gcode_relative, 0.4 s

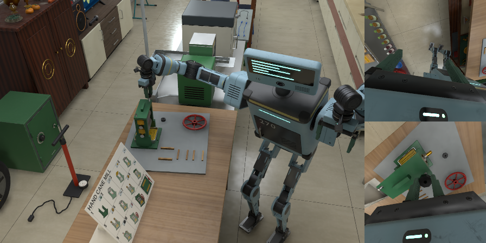R 339 -703 288, 0 0 -100, -98 -21 0, 28. L 347 333 494, 0 0 -100, 0 -100 0, 110. Base. Camera 1457 558 1390, -58 -53 -62, -65 76 -3

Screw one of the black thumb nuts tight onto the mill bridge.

T1 G91 G1 X0.1 Y0.0 Z-5.1 A0.0 B0.0 C0.0 S18.6
